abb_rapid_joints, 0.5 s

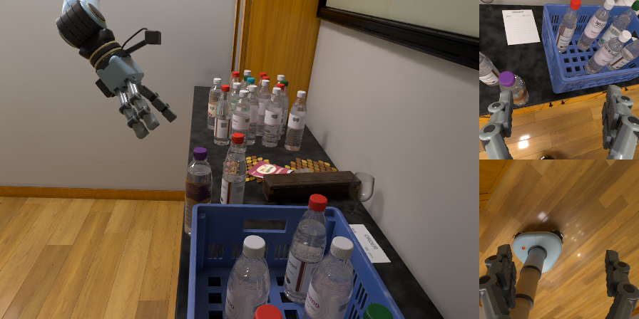R joints 29 0 84 0 -113 0, 516 -241 1099, 0 0 -100, 0 -100 0, 104. L joints -29 64 123 10 -54 -97, 404 478 1130, 67 26 -70, 50 -85 17, 104. Torso joints 717. Camera 899 75 1382, -54 71 -44, 77 64 9
T_ROB_R: MoveAbsJ [28.7,0.0,84.2,-0.1,-112.9,0.0], vmax, fine, tool0;
T_ROB_R: g_MoveTo 104.0;
T_ROB_L: MoveAbsJ [-29.4,63.8,122.6,9.6,-53.8,-97.1], vmax, fine, tool0;
T_ROB_L: g_MoveTo 104.0;
Set_torso [717.2];

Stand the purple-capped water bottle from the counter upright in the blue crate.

T_ROB_L: MoveAbsJ [-20.9,67.1,116.2,30.8,-69.3,-99.2], vmax, fine, tool0;
